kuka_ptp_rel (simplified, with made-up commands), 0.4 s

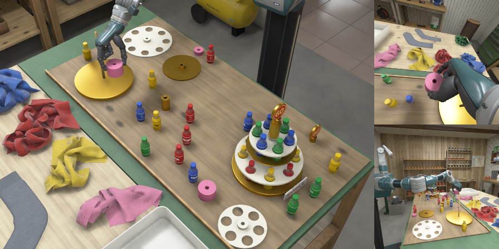R joints 92 45 -84 78 -114 61 -107, 732 -200 221, 19 37 -91, 89 -45 0, 33, tips 15 13 124, 15 77 125, 6 45 62, -10 43 56, -22 42 51. Torso joints 618. Base. Camera 1490 715 1193, -53 -42 -74, -62 78 0

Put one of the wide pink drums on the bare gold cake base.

PTP_REL {A1 4.29, A2 8.62, A3 2.14, A4 4.33, A5 1.99, A6 6.40, A7 -0.73}
GRIP(17.6)
